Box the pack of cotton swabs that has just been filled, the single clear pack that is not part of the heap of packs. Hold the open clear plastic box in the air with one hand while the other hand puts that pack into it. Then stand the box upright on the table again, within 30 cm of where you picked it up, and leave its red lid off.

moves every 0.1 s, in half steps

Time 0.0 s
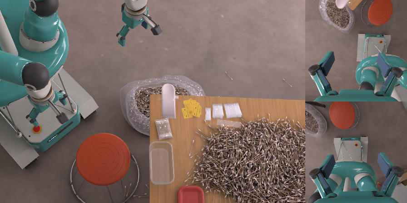C564 R443776368500600500429500429096e374718389 L507764438500600500429500429096e458717489

R500498500500500500460 L500498500500500500478
R515504501497496497460 L504508494497502499500
R536516500493490492460 L513524483495506498500
R557528499491484486500 L522540473492510496500
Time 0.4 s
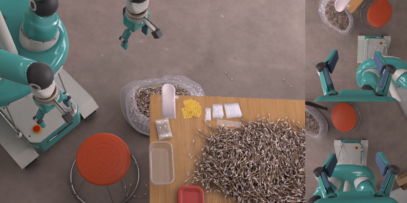C564 R448779368504600497433500426083e376719389 L509768435501600498427499431075e459717489

R570534498488480483460 L526550467489512493500
R578536498485478482460 L529556462487514492500
R582538498484476480473 L530558459487516492500
R584540497486476478500 L532562459487516492500
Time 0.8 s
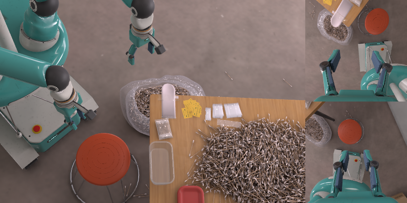C564 R466788367519598488447500415036e384722389 L515781426505599488420497440074e462719486

R584542497486476478500 L532562459487516492500
R583540500484476480500 L532560459487516492500
R585538499484476480500 L534560458487516492500
R585538499484476478500 L534562458487516492500
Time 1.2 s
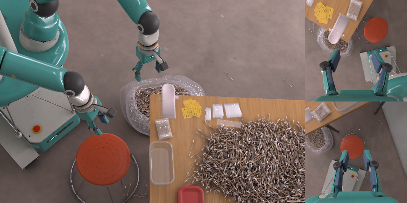C564 R485797367535592482463496407036e394727389 L523795417508597478413496451074e468723481

R584540497484476478500 L532562459485516493500
R584540497486476478500 L532562459484516491500
R584538497486476478500 L533560456486516490500
R584538497484476478500 L531560457487516492500
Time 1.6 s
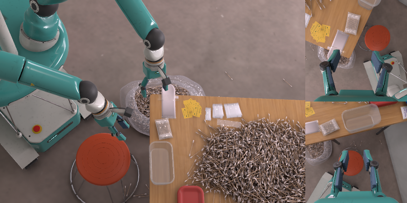C564 R501806366550584481477491403036e404735389 L529808408510594468408497461074e475730476

R585538499484476478500 L532560459487516492500
R580536499486476479500 L531556461487514492500
R576534498486478479500 L528550465487512494500
R569532497487480481500 L525544470489512493500
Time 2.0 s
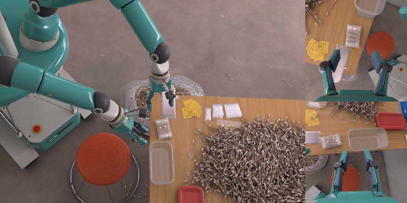C564 R519814366565574482493482402036e414747388 L535821399510590458404498472074e483739470

R561528499488482485500 L522540473491510493500
R551520499491486486500 L517532477492508494500
R542516498492488488500 L514526480492508496500
R527510499495492491500 L509516488
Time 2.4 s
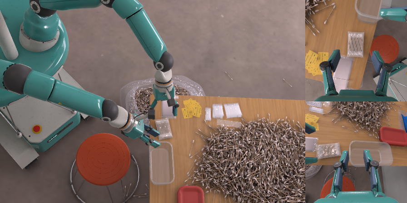C564 R531821366574566485503475403036e421759388 L540830394510587452402500479074e487747467

L503506497
hold
R500496500 L498496501
hold
